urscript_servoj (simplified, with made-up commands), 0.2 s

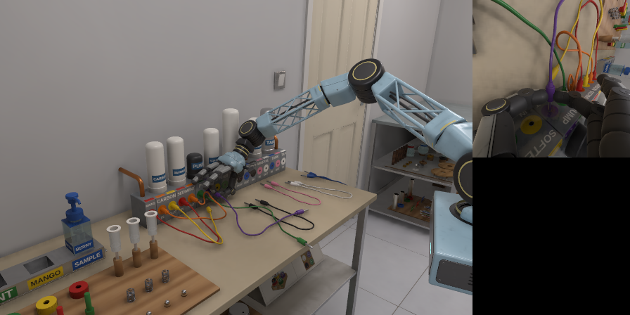R joints 46 67 49 79 3 47 -95, 875 -62 850, 21 69 -70, 21 66 72, 7, tips 0 -18 158, 30 94 176, 0 13 160, -30 94 176. Torso joints 455. Base. Camera 244 987 1415, 43 -84 -33, -89 -46 0
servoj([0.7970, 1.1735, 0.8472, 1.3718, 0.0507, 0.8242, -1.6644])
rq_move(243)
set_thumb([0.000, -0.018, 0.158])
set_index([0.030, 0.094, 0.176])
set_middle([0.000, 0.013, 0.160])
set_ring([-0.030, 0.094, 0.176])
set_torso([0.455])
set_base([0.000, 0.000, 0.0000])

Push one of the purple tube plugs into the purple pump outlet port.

servoj([0.7872, 1.1814, 0.8440, 1.3462, 0.0487, 0.8357, -1.6617])
rq_move(255)
set_thumb([0.000, -0.007, 0.152])
set_index([0.030, 0.094, 0.177])
set_middle([0.000, -0.006, 0.149])
set_base([0.000, 0.000, 0.0004])
